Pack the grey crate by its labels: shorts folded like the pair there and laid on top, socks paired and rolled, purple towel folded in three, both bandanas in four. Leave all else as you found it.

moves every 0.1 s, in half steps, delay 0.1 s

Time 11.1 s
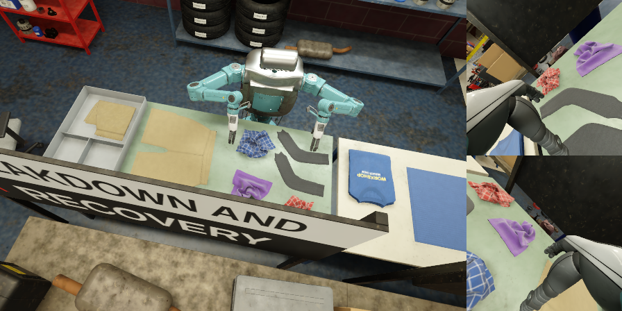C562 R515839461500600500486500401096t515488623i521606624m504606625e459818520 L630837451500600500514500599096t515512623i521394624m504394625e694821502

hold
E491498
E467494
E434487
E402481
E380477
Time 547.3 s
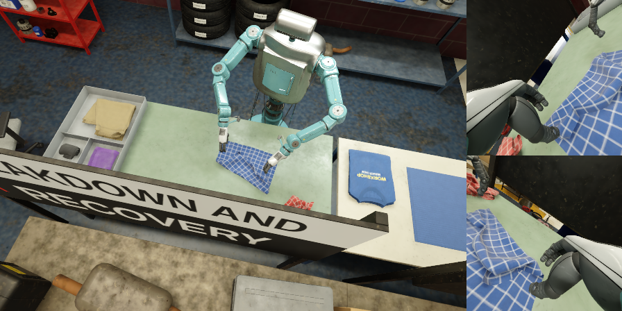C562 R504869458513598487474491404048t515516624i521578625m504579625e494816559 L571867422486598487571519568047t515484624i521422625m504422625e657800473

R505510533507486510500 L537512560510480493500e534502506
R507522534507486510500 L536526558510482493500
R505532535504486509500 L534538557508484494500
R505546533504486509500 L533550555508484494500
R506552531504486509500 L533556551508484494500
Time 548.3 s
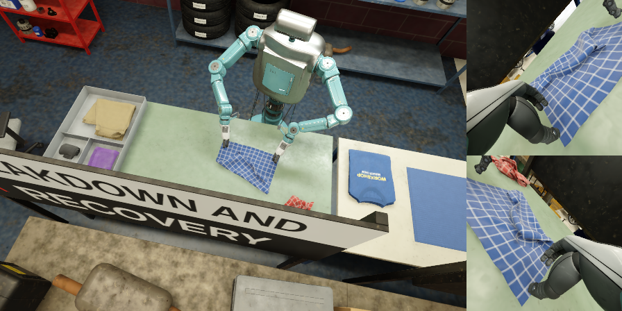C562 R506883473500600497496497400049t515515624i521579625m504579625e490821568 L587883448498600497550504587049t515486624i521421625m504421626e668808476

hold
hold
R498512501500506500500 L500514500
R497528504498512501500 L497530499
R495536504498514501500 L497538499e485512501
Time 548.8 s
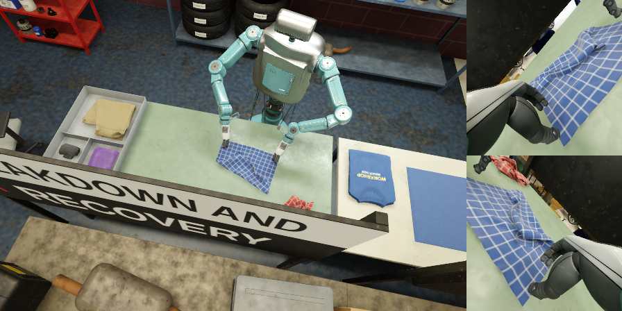C562 R506884473500600497495497400049t515515624i521579625m504579625e490822568 L587884448498600497550503587049t515486624i521421625m504421626e668808476

R497532504500514500500 L496534502500502500500
R499520503 L498520501
R501508502500504500500
hold
hold
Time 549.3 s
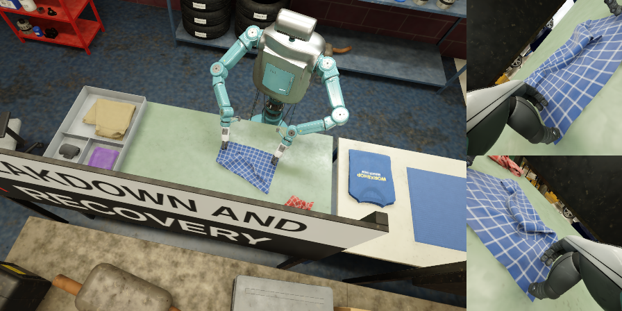C562 R505891474500600497486497401049t515515624i521579625m504579625e492826568 L586891448498600497550503586049t515486624i521421625m504421626e665811477

hold
R500504500 L500502500
R500510500 L500510500
R500516500 L500514500
R497518499500498500500 L500516500
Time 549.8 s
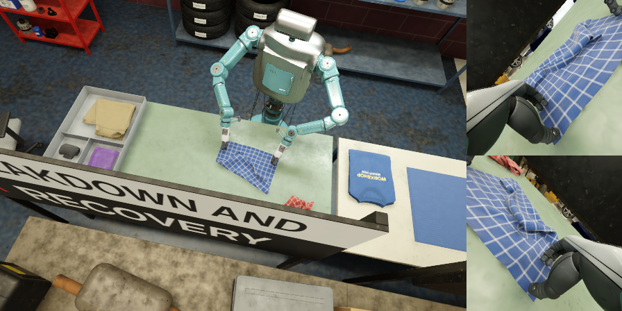C562 R505892474500600497485497401049t515515624i521579625m504579625e493826568 L586892448498600497550503586049t515486624i521421625m504421626e665811477

R500516500 L500514500
R500514500 L500512500
R500512500
R498510501 L502510499
Rt500501500 L502508499t502499500
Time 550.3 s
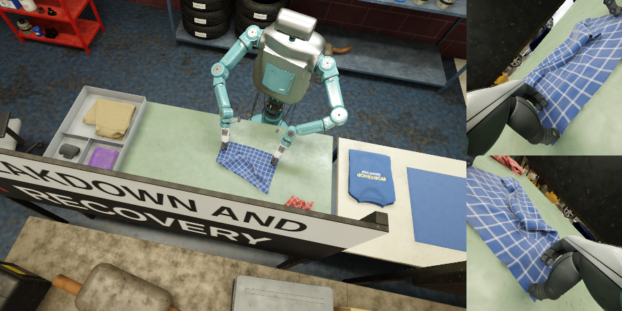C562 R505893474500600497486497401050t515514624i521579625m504579625e494826568 L586893448498600498550503586050t514486624i521421625m504421626e664812477

R499508503
R500508500t500503500i500499500m500499500 L502506499t501497500i500501500m500501500
R499508498t500510499i500494499m500497499 L501506497t501490499i500506499m500503499
R498508496t501519497i500488498m500494498 L497506495t502482498i500511499m500506499
R499506494t502530493i500481497m500490498 L497506495499500498500t503471493i499519496m500511497
R499506494t502525494i500484497m500490499 L497506495t503473492i499518495m500512497
R499502494t501516495i500488497m500491499 L497504495t502479493i500515496m500511498
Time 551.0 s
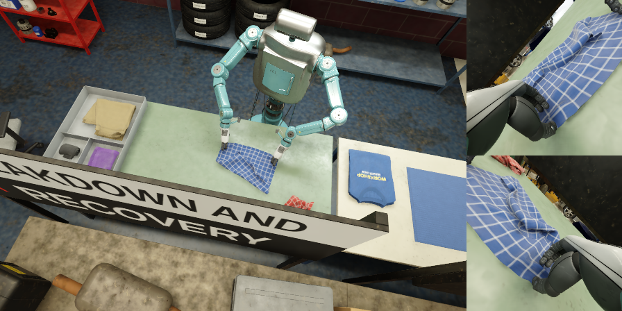C562 R505893473500600497486497401024t516531621i521567624m504573624e494826567 L586893448499600498550502586024t516469622i521433624m504427624e664812477

R500502496t500503500i500495499m500493500 L497502495t500492498i500507499
R499504494t499496503i500500501m500496501 L497504495t499501502i500502501m500503501
R499504494t499495503i500501501m500499501 L497506495t499504503i500501501
R500506496t499491504i500504502m500502502 L498508496t499505503i500499501m500501502
R499506494t499488504i500506503 L498508496500498500500t499505502
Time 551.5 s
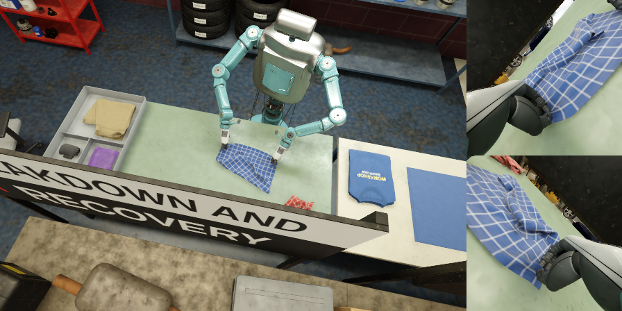C562 R504894472500600497486497401004t516541620i521558623m504562623e495826566 L585894446499600497550503586002t517458620i521443622m504438623e663813477

R497508495498500501500t499488503i500507502m500503502 L497508495t499508503i500495502m500498502
R498510496t499495502i500504501 L497508495498500501500t499509503i500495502m500497502
R497510499t500502501i500498500m500499500 L500510496t499509503i501495502
R498510496t501512497i500491497m500495498 L500510496t500506502i500496501
R497510495t502523491i499483494m500491497 L500508496500500500500t500496499i500504499m500502499
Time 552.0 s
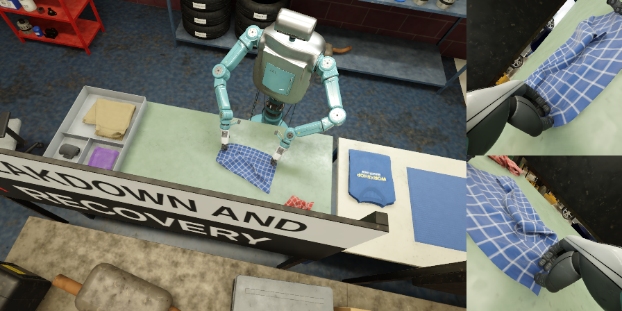C562 R505893470499600495486495401014t516535623i521564625m504565625e496826565 L584893445498600496550505586010t516463622i521438625m504437625e662813477

R497508495498500501500t503527486i499481492m500489496 L500508496t502484495i499512496m500506498
R498504496496500502500t503522489 L500508496498500501500t503473488i499519493m500510496
R498506496i499484494 L498504496496500502500t503476488i499517493m501509496
R498506496498500501500t504521489i499483493m500495498 L500504496t503477488m501507497
Rt504522488i500482493m500494498 L500506496i500517493m500504499
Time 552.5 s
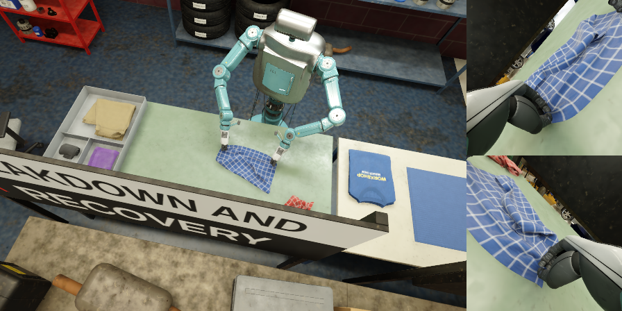C562 R504894469499600493486493401000t515546620i520558623m504556622e496827565 L584894444497600495550506586000t516456621i520443623m504446622e662813477

Ri500481492 Lt504477488m500504499
R500508500500500500500t504523488m501494498 Lt504476487i501519492m500505498
Rm501493498 Lm500505498
Ri502481492 L500508500t503476487m500505498
Rt506523488 L500508500500500500500t501476487i492515493m500506498
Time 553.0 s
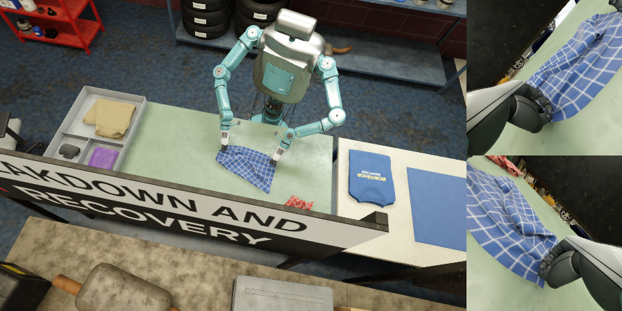C562 R504894468499600492486492401000t513546620i517557623m504555623e497827565 L584894443497600494550507586000t518455621i528445623m504447622e662814477

Rt505524487m501493497 Lt503478489i491513495
Ri493485493m500492496 Li493514494m501507497
Rt503524487i492487494 Li497518492m501509496
Ri493486493 Lt507479489i499520491
Ri496483492 Lm501511495
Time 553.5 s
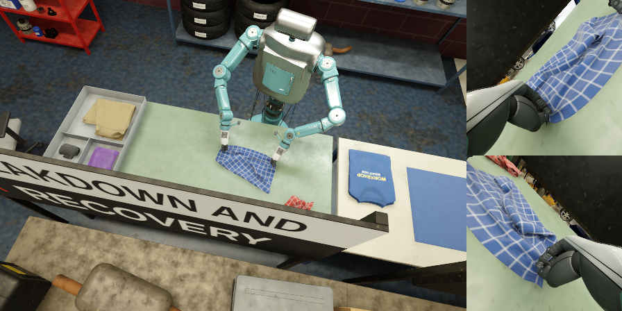C562 R504894468499600492486492401000t514547620i523554623m504556623e497827565 L583893443496600493550508586000t512451620i522445624m504444624e662814477

Lt506478488i495517491
Lm501511495
Rt505524487m501491496 Li496518491
L503508501
R501500502 L503500501
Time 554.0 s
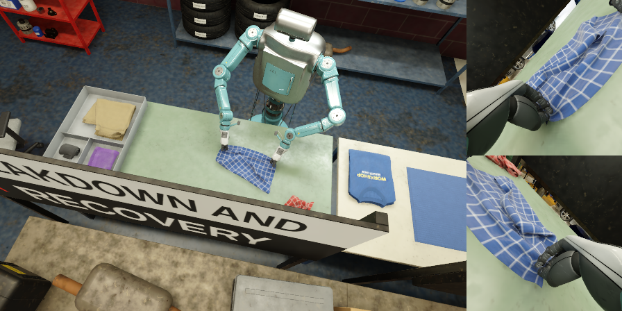C562 R504894468499600492486492401000t515548621i526553623m504556624e497827565 L583893443496600493550508586000t513450620i523447624m503444624e662814477

R503488501m501490496 L502490499502498499500i500520490m502512495
R502472499502500499500 L499472498t509477488
R502458499t505524486 L497456499502500499500
R503452501502502499500 L497452499i500520490
R503452501 L497454499502500499500t509477487
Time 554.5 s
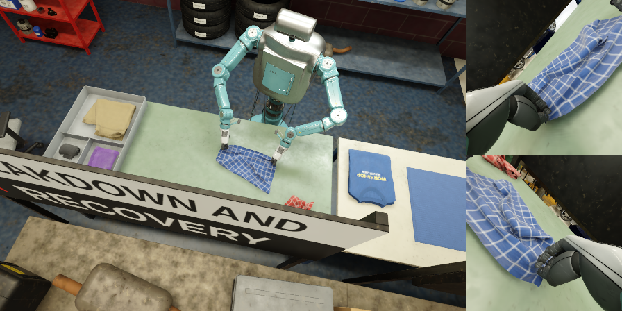C562 R504888468499600493486493401000t515548621i526553623m504556624e495825565 L583888443497600494550506587000t510450620i519446625m504443626e663811476

R501452502502500499500 L497454499
R501452502502500499500 L497452499502500499500m500514493
R501454502502502499500 L498452501e506470493
R500454500503502501500 L499454498502502499500
R500464500 L499464498
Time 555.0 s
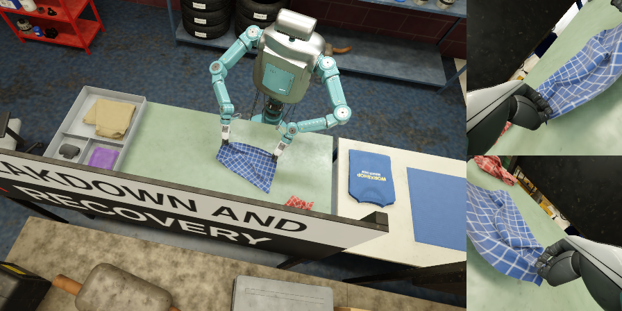C562 R505876469499600495485494401000t515548621i526553623m504556624e491820566 L583876443497600496550505587000t512450620i523447624m504443626e665805475

R500472500502500499500 L499472498
R499486503 L500486500
hold
hold
hold
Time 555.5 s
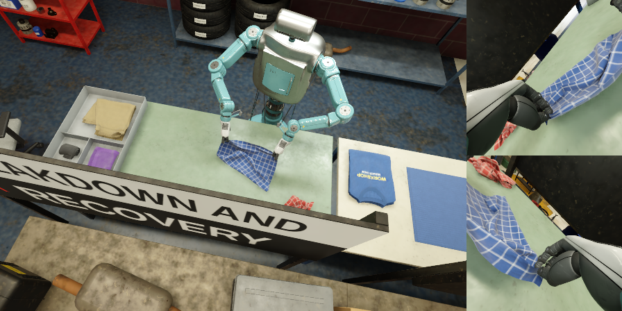C562 R505870469499600496485496401000t515548621i526553623m504556624e489818566 L582870443498600496551504586000t512450620i523447624m504443626e666801475

hold
hold
R500488500500502500500e496488500 L497486499
R499470503500504500500 L496470500502502499500
R496452506500506500500 L493452499
R496442511502506499500 L491442500502502499500
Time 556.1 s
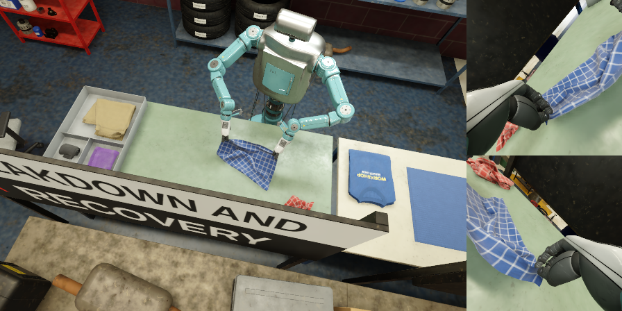C562 R505865470499600496483496402000t515548621i526553623m504556624e489816566 L582866443498600497551504586000t512450620i523447624m504443626e666800474

R495434513503506501500 L488434499501504497500
R498436514504508500500 L491434500501504497500
R499436516502508499500 L491436500504504498500e494466496
R500438518502508499500 L491438500e496464497
R499440521502508499500 L491440500502502499500
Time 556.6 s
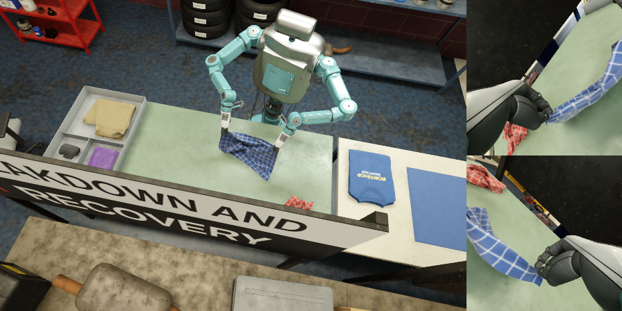C562 R504849473499600498476497403000t515548621i526553624m504556624e485809567 L579849443499600499554501584000t512450620i523447624m504443626e666792473

R500442520504508498500 L491442500501504497500
R501444522504508500500 L492442502502504499500
R502444523503506501500e489466505 L492442502502504499500
R502444528502506499500 L494444505502506499500
R503442530502506499500 L494444510501508497500
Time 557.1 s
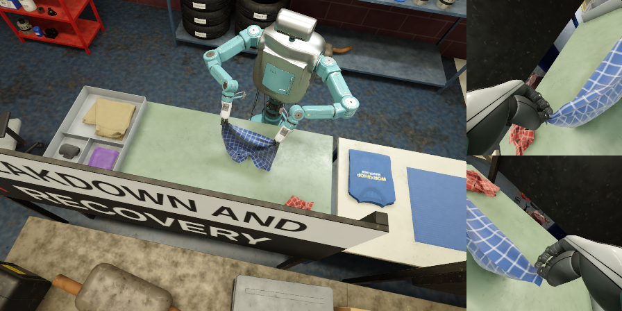C562 R504833479499600500470500405000t515548621i526553624m504556624e482802568 L577833443500600500557500582000t512450620i523447624m504443626e665785473

R504444531502508499500 L493444514501508497500
R505444535504508498500 L493444519502506499500
R505444539504508498500 L495446522504506498500
R507446543504506498500 L495446527502508499500e495468503
R508450545502506499500 L496448529502508499500
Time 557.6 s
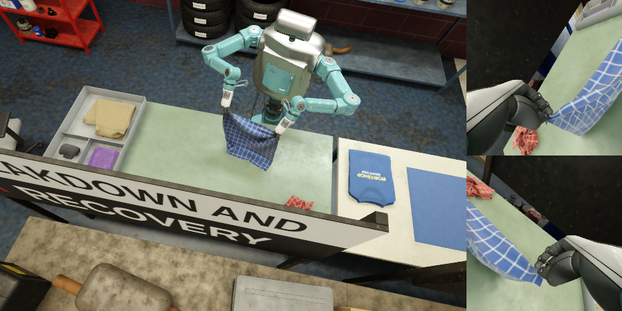C562 R505819489501600502464502407000t515548621i526553624m504556624e479795571 L576819448502600502562497578000t512450620i523447624m504443626e663779473

R506452546502506499500 L497450530501506497500
R509454547502508499500 L497454532501506497500
R510458549504508500500 L499458531504506498500
R510464549504506500500e492470517 L499462531504508498500
R511466546504506498500 L502468532502508499500
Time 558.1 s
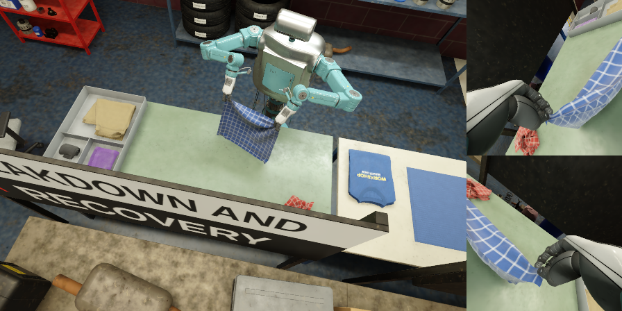C562 R508807502501600503458504409000t515548621i526553624m504556624e477789574 L575806456503600504567495574000t512450620i523447624m504443626e662772474

R511470548504506498500e492466521 L505470533502506499500
R517474550504506498500e491454528 L509474533503506496500
R524476551504506498500e494446529 L513476536503506496500
R529478553504506498500e497444530 L517478541503506496500e504494503
R530480554504506498500e499444531 L522480543503506496500e514488507
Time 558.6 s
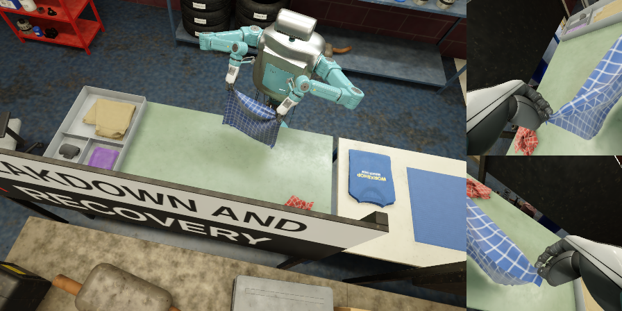C562 R512799515503600506453507412000t515548621i526553624m504556624e475779581 L577799465506600505571493570000t511450620i523447624m504443626e663768475

R532482553504506498500e501454526 L522484543504506498500e515484508
R528488546504506498500e502466519 L519488535504504498500
R520492533504504498500e504468518 L514492524
R510496517 L508496512501502497500
hold
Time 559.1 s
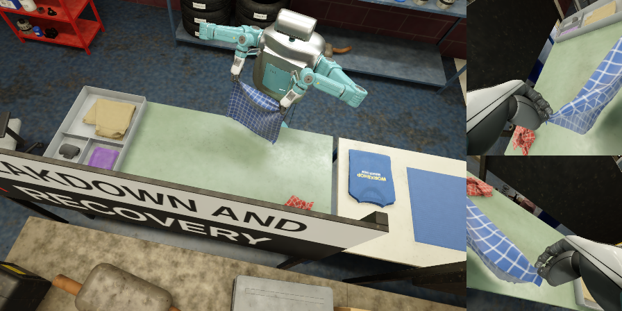C562 R519796526504600508449509414000t515548621i526553624m504556624e475767588 L582796474507600507573490567000t511450620i523447624m504443626e666766477

hold
hold
hold
hold
hold
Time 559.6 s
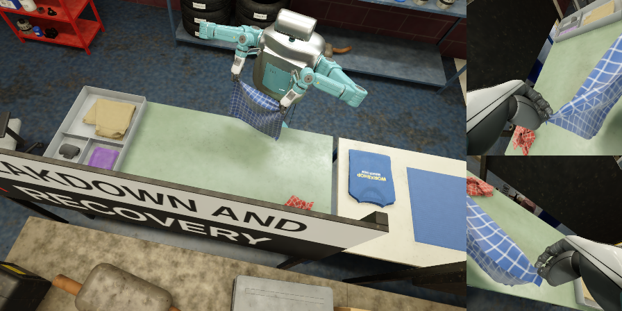C562 R519796527505600508449510414000t515548621i526553624m504556624e475766588 L582796475508599507574489567000t511450620i523447624m504443626e666766477

hold
hold
hold
hold
hold
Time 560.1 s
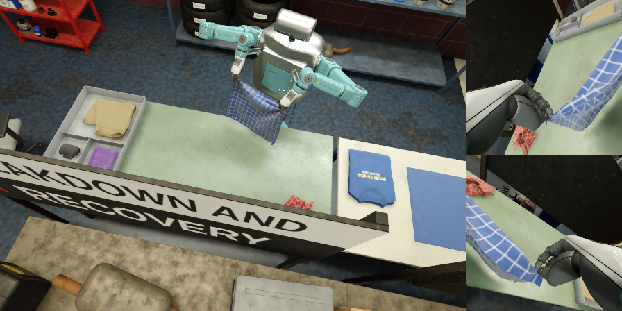C562 R519796527505600508449510414000t515548621i526553624m504556624e475766588 L582796475508599507574489567000t511450620i523447624m504443626e666766477

hold
hold
hold
hold
hold
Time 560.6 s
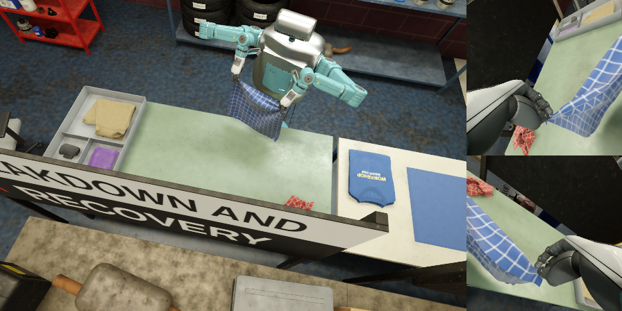C562 R519796527505600508449510414000t515548621i526553624m504556624e475766588 L582796475508599507574489567000t511450620i523447624m504443626e666766477

hold
hold
hold
hold
hold
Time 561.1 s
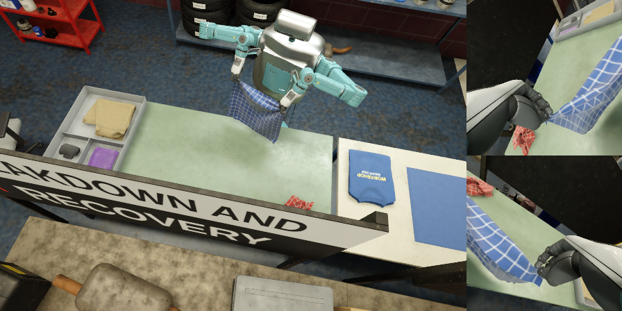C562 R519796527505600508449510414000t515548621i526553624m504556624e475766588 L582796475508599507574489567000t511450620i523447624m504443626e666766477

hold
hold
hold
hold
hold
